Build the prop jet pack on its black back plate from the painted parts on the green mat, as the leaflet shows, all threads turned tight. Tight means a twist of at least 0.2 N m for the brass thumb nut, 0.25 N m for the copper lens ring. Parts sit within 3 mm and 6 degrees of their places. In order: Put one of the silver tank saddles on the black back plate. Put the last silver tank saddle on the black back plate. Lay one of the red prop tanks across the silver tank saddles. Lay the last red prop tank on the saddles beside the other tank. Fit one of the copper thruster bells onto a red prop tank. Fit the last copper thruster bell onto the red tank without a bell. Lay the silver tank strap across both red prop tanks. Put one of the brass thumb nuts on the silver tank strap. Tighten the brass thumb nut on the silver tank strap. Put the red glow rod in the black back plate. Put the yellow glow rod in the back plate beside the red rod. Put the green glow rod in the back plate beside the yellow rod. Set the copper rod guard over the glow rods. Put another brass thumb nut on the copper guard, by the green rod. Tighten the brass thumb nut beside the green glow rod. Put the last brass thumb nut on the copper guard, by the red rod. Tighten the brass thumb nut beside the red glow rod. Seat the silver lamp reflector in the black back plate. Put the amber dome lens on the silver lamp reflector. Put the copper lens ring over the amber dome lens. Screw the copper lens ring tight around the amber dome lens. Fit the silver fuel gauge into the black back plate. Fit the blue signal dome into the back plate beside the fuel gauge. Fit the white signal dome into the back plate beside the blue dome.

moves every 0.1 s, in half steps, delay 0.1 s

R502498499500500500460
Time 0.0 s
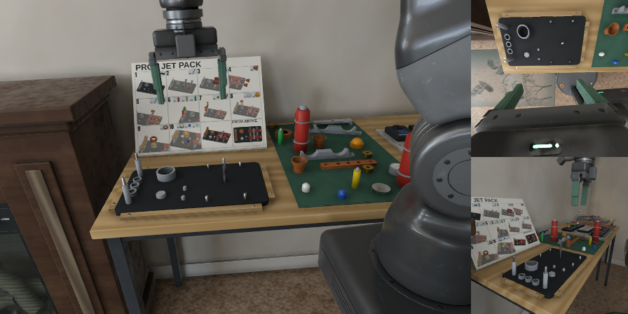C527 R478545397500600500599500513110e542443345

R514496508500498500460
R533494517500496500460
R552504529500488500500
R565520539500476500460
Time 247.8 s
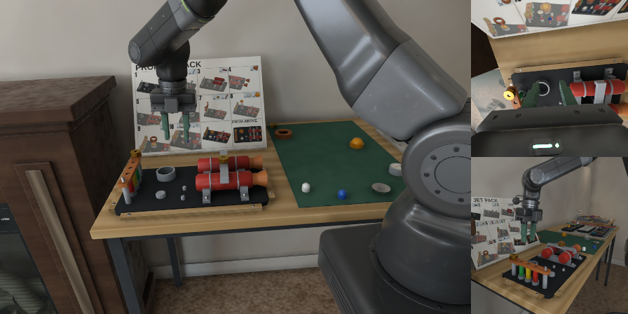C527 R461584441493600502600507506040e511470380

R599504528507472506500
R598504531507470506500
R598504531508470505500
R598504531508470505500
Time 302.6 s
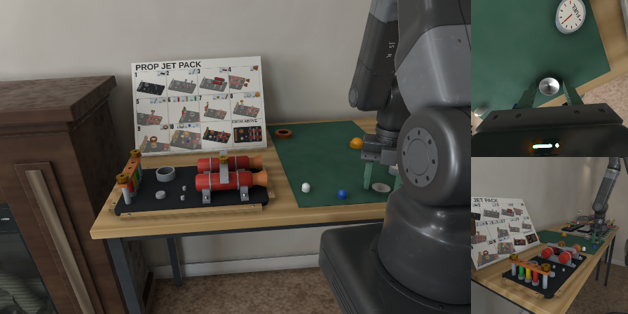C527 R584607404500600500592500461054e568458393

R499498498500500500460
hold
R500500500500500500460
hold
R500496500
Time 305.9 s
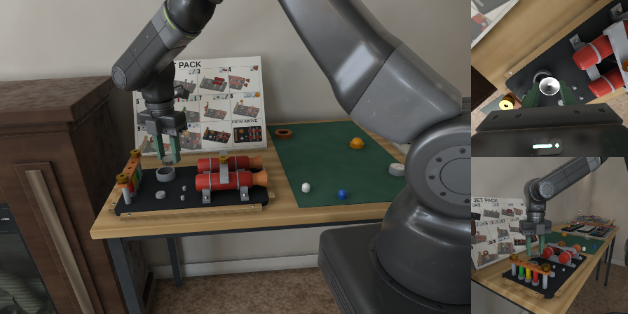C527 R454593427501600500589499455039e502474375

R490518502
hold
R501496497
R501496497500502500500
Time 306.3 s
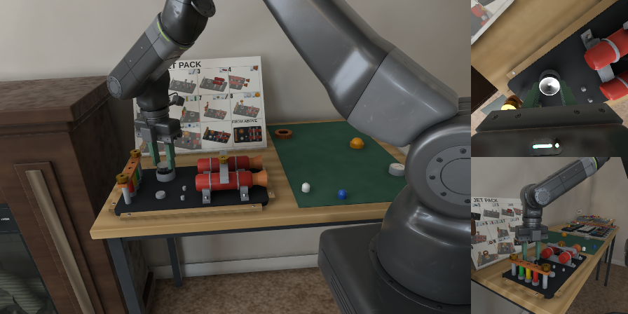C527 R450598428500600500589500455039e499479377

hold
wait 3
R504498499
R506498498
hold
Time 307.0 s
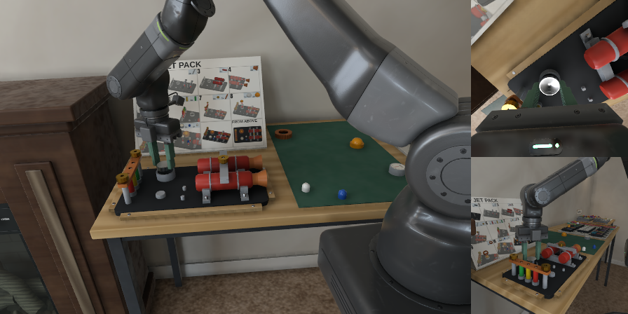C527 R450598427500600500589500454039e499479377

hold
hold
R501500497
R501504497
R500508500
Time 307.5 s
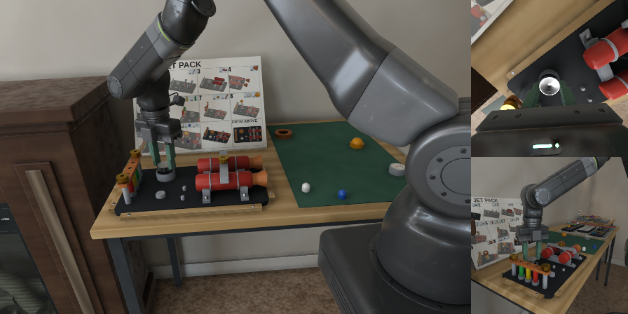C527 R450598427500600500589500454039e499478377

R500508500
R502510499
R503510497
R503508497
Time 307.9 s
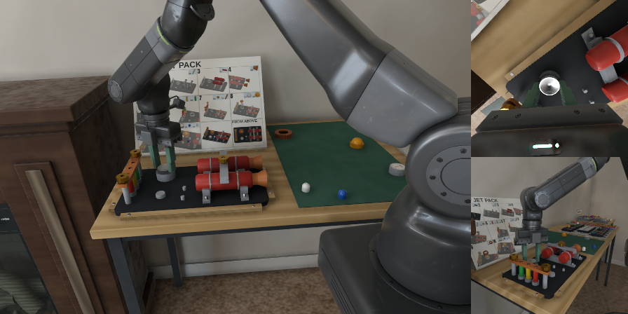C527 R450600427500600500589500454039e498480377

hold
R502500499
R502500499502498499500
hold
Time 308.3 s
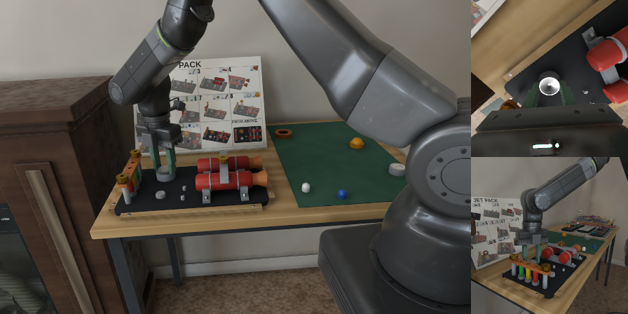C527 R450601427500600500589500455039e497480377

hold
R502500499500500500514
hold
hold
hold
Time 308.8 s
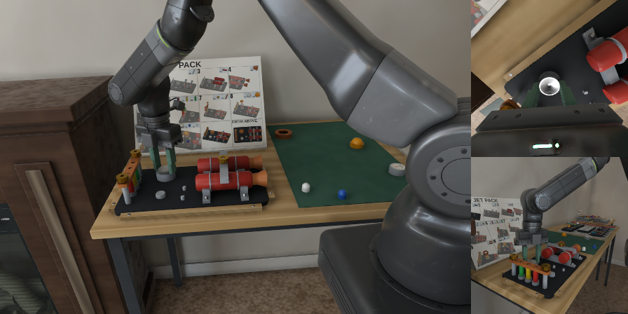C527 R450601427500600501589500455041e497480377

hold
hold
R504486499
R513462499
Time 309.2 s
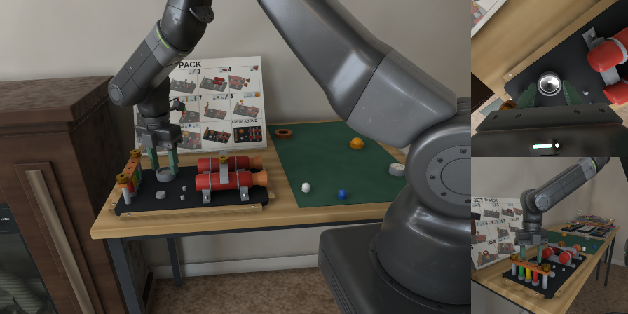C527 R450601427501600501589500455053e497481377

R532444505
R562442515
R586452522
R601470527500498500500
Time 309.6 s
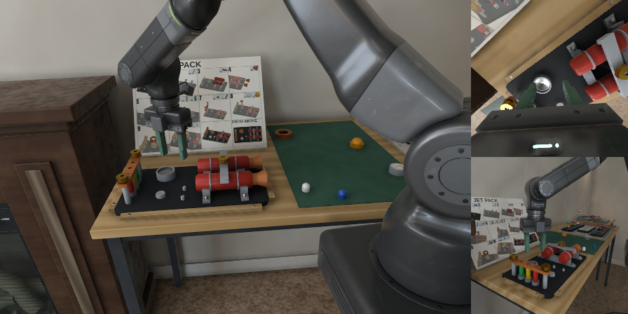C527 R459591430500600501589500455053e504473376

R607486527
R609494526
R607498527
R608500529500498500500
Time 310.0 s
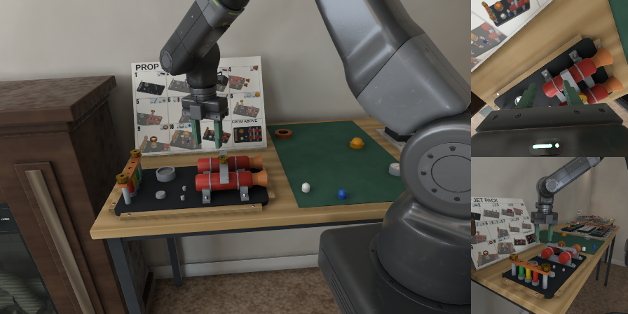C527 R482588436500600501590500456053e517465379

R610500528
R609498526
R607500527499498498500
R608500529
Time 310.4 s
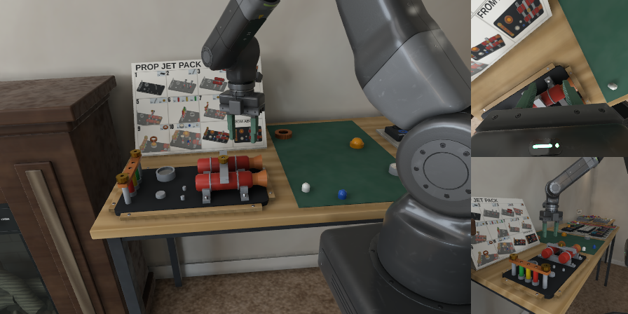C527 R506588443500600500590500457053e528462384

R608500529
R609500526500498500500
R609500526
R607500527
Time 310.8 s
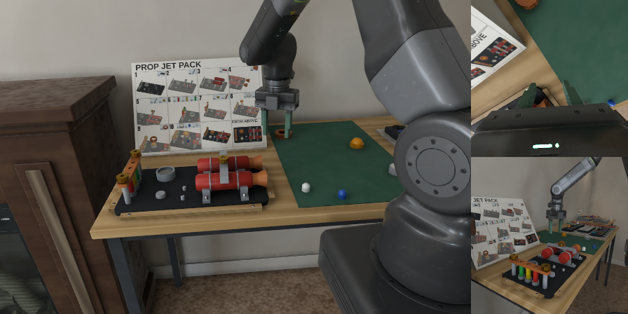C527 R529588450500600500591500459053e539460389

R607500527
R607500527502498499500
R608500529
R608500529499498498500
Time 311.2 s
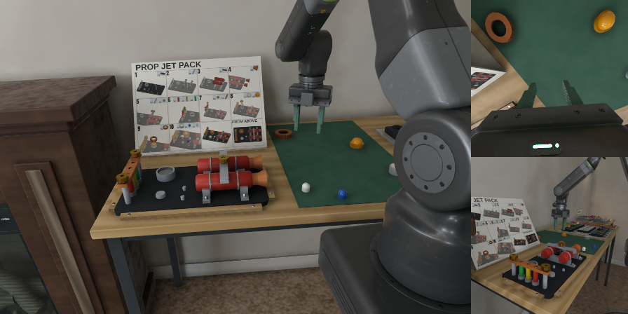C527 R553589457499600500591501459053e551460394

R607502527499498498500
R605504528
R603510528
R600520525
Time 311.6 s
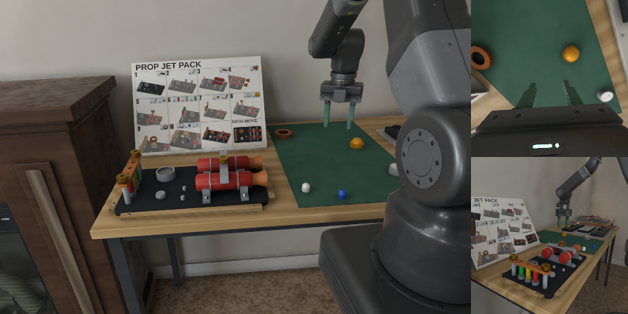C527 R577590463500600500592500460053e563463400

R585528520
R554536513502498499500
R526534507
R507518502
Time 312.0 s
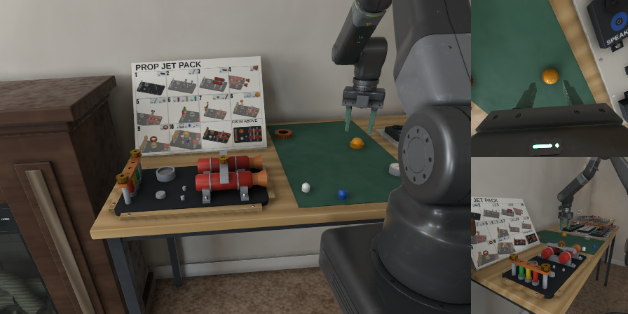C527 R592596468500600500592500461053e573469407

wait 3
R499498498
hold
R497498499
hold
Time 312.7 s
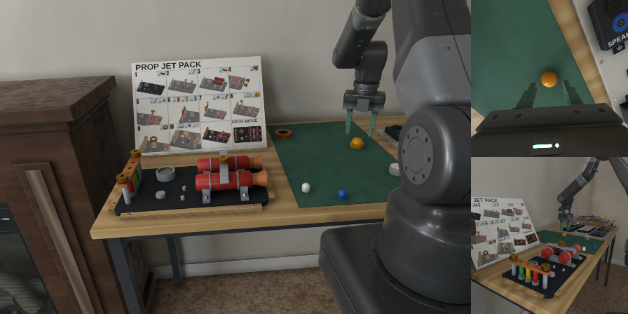C527 R593598468500600501592500461053e573471408

hold
hold
R499520498
R499538498
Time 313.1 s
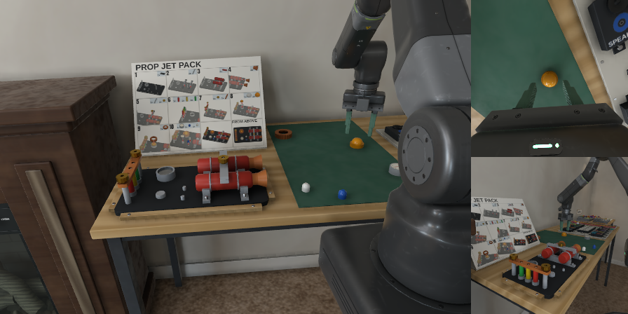C527 R592599468500600501592500461053e573471408

R499540498
R499528498
R500514496
hold
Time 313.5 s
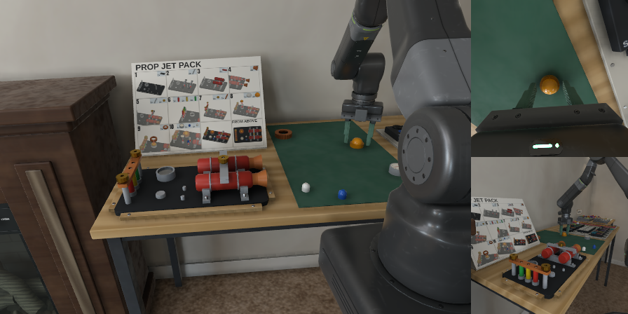C527 R592606468500600500592500461053e573475412

R499498498
hold
R499498498498500501460
R499498498498500501460
R500498500500500500460
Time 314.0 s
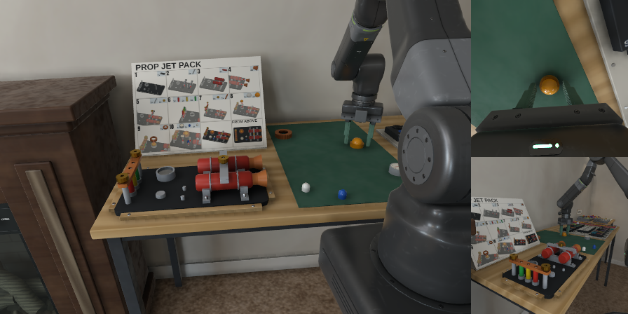C527 R592607468500600500592500461053e573476413

hold
R499498498502500499460
hold
R499496498
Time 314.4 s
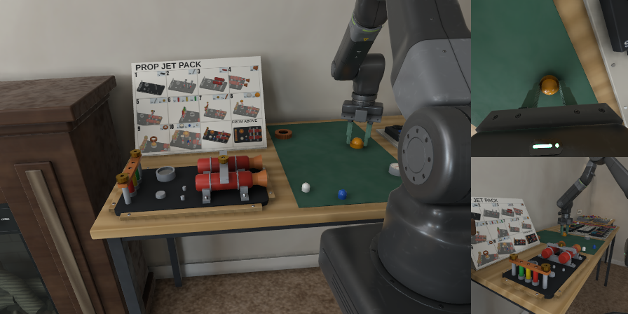C527 R592607468500600500592500461039e573476413

R494480496
R484462493
R456456487
R427460479
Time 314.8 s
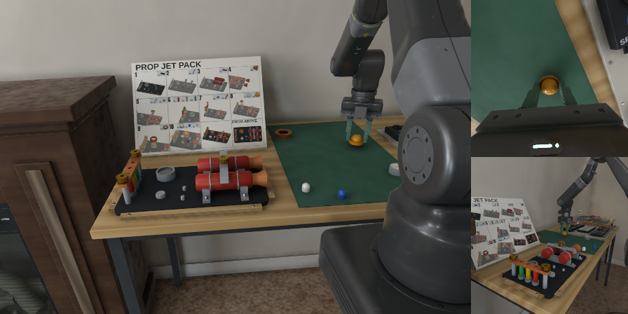C527 R592604468500600501592500461039e572473410

R410468473500502500500
R403474471
R401476472
R401478472
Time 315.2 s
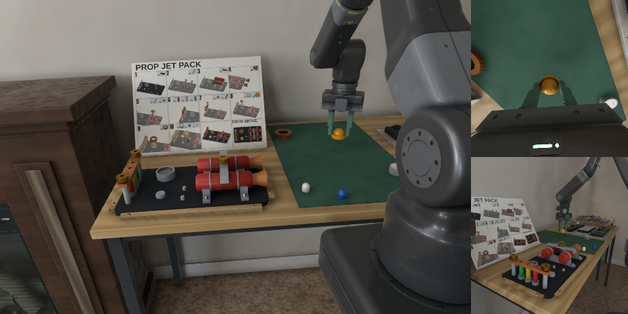C527 R573595462500600501592500460039e562466403

R401482472498502501500
R401482472
R400482470
R401480472501502502500
